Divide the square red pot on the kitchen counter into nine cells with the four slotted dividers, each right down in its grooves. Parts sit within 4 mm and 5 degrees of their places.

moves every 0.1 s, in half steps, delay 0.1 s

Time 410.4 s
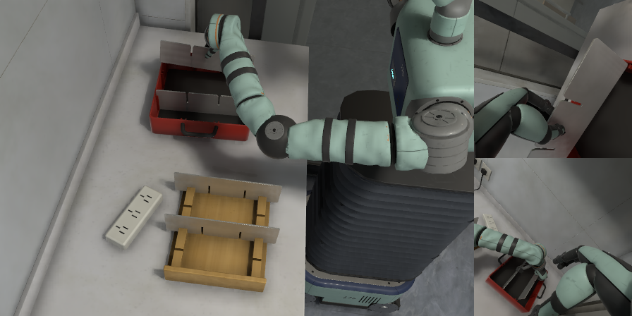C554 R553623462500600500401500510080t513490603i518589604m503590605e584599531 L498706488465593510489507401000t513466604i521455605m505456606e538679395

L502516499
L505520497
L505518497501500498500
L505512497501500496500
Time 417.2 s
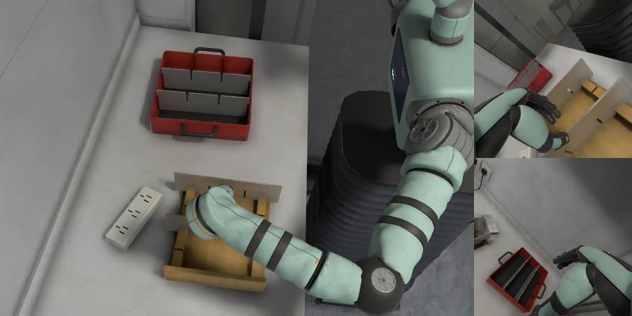C554 R553623461500600500401500510080t513490603i518589604m503590605e584599531 L510713368500600500489500401022t512478604i520443605m505443605e571672316

hold
L501514502
L501532502t500498500i500502500m500502500
L502542501t500497500i500501500
L502542501t501493499i500503500m500504499
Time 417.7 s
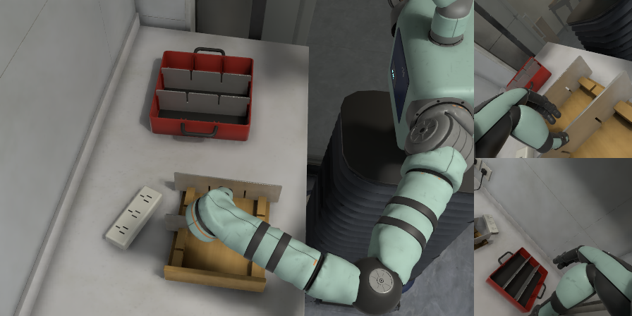C554 R553623461500600500401500510080t513490603i518589604m503590605e584599531 L510717369500600500489500401021t512478604i520443605m505444605e571675317

L503534503t500497500i500504500m500503500
L503522503t500498500i500501500m500502500
L502510501t500501500i500501500
L502500501t500499500i500501500m500501500
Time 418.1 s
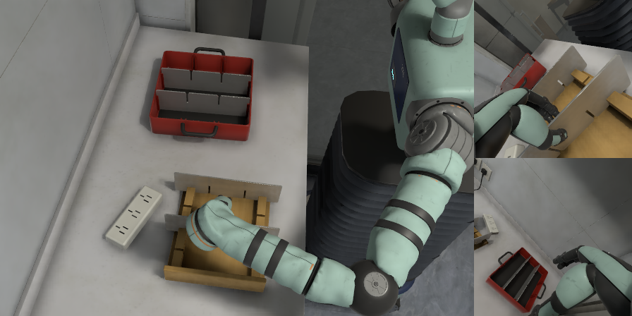C554 R553623461500600500401500510080t513490603i518589604m503590605e584599531 L510725368500600500489500401013t513473604i520447605m505447605e571679317

Lt500494498i500503499m500503498
Lt500498500i500504500m500503500
Lt500498501m500504501
Li500503500m500503501
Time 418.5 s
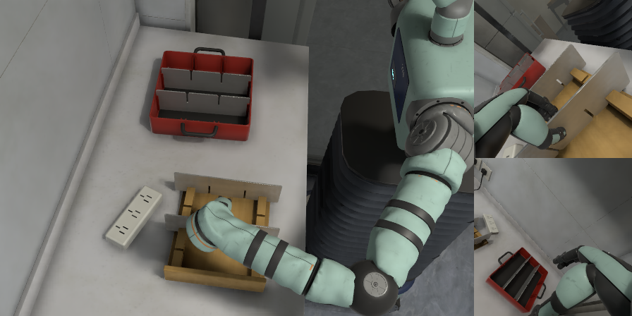C554 R553623461500600500401500510080t513490603i518589604m503590605e584599531 L510725368500600500489500401008t513470603i520449605m505450604e571679317

Lt500497501i500504500m500505500
Lt500495500i500504500m500506500
Lt500494500i500504500m500505500
Lt500499499i500505500m500501499
